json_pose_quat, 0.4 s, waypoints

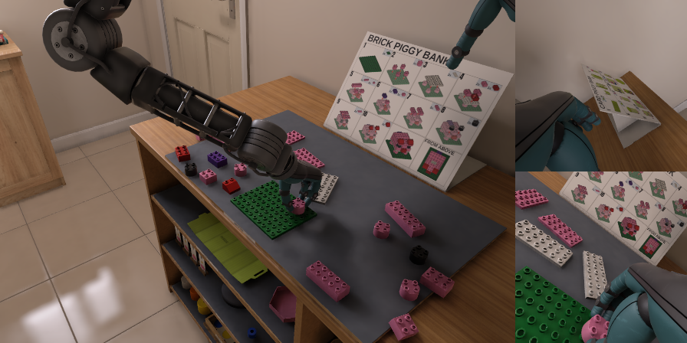R 180 -109 42, 1 1 -100, 0 100 1, 24, tips 15 26 124, 24 64 125, 6 66 126, -10 43 56. L 459 -29 406, 0 0 -100, -100 0 0, 96, tips 15 12 123, 21 -106 124, 4 -106 125, -13 -107 122. Base. Camera 680 -590 614, -66 49 -58, 60 80 -1
{"right": {"position": [0.180, -0.109, 0.042], "rotation": [0.006, 0.002, 1.000, 0.005], "gripper": 0.024, "thumb": [0.015, 0.026, 0.124], "index": [0.024, 0.064, 0.125], "middle": [0.006, 0.066, 0.126], "ring": [-0.010, 0.043, 0.056]}, "left": {"position": [0.459, -0.029, 0.406], "rotation": [0.000, 0.707, -0.707, 0.000], "gripper": 0.096, "thumb": [0.015, 0.012, 0.123], "index": [0.021, -0.106, 0.124], "middle": [0.004, -0.106, 0.125], "ring": [-0.013, -0.107, 0.122]}, "base": [0.000, 0.000, 0.000]}

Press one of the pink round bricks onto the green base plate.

{"right": {"position": [0.180, -0.109, 0.034], "rotation": [0.007, 0.005, 1.000, 0.006], "gripper": 0.010, "thumb": [0.016, 0.045, 0.119], "index": [0.023, 0.056, 0.123], "middle": [0.006, 0.055, 0.122]}, "left": {"position": [0.459, -0.029, 0.407]}}
